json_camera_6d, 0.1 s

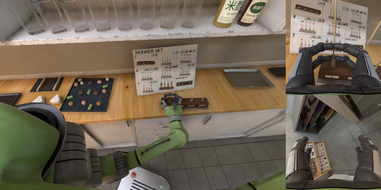R 641 426 376, 43 89 14, -70 23 68, 126, tips 18 -74 147, 18 74 147, -18 74 147, -18 -74 147. L 161 2 704, -2 -76 65, 99 -10 -8, 0, tips 18 7 131, 18 -6 131, -18 -11 131, -18 12 130. Base. Head 19 52. Camera 659, 0 -61 -79
{"right": {"position": [0.641, 0.426, 0.376], "rotation": [-0.574, 0.389, -0.720, -0.698, 0.226, 0.679], "gripper": 0.126, "thumb": [0.018, -0.074, 0.147], "index": [0.018, 0.074, 0.147], "middle": [-0.018, 0.074, 0.147], "ring": [-0.018, -0.074, 0.147]}, "left": {"position": [0.161, 0.002, 0.704], "rotation": [-0.124, -0.644, -0.755, 0.992, -0.095, -0.082], "gripper": 0.000, "thumb": [0.018, 0.007, 0.131], "index": [0.018, -0.006, 0.131], "middle": [-0.018, -0.011, 0.131], "ring": [-0.018, 0.012, 0.130]}, "base": [0.000, 0.000, 0.000], "head": [0.340, 0.912]}

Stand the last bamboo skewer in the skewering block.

{"right": {"position": [0.641, 0.426, 0.376], "rotation": [-0.574, 0.389, -0.720, -0.699, 0.226, 0.679], "gripper": 0.126, "thumb": [0.018, -0.074, 0.147], "index": [0.018, 0.074, 0.147], "middle": [-0.018, 0.074, 0.147], "ring": [-0.018, -0.074, 0.147]}, "left": {"position": [0.162, 0.003, 0.705], "rotation": [-0.101, -0.646, -0.756, 0.995, -0.081, -0.064], "gripper": 0.000, "thumb": [0.018, -0.001, 0.126], "index": [0.018, 0.006, 0.124], "middle": [-0.018, 0.002, 0.123], "ring": [-0.018, -0.004, 0.120]}, "base": [0.000, 0.000, 0.000], "head": [0.342, 0.912]}
